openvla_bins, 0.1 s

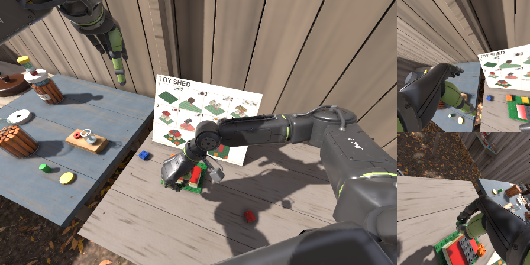R -68 176 570, 0 65 76, -92 28 -25, 7, tips 15 28 124, 24 49 125, 6 51 125, -10 43 56, -22 42 51. L -187 -161 424, 0 64 77, 26 74 -62, 96, tips 15 12 123, 21 -106 124, 4 -106 125, -13 -107 122, -28 -104 102. Base. Camera 653, 0 -64 -77

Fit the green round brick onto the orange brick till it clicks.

125 118 136 129 137 139 0 128 128 128 128 128 128 128 128 128 128 128 128 128 128 128 128 128 128 128 128 128 255 128 128 128 128 128 128 128 128 128 128 128 128 128 128 128 128 128 128
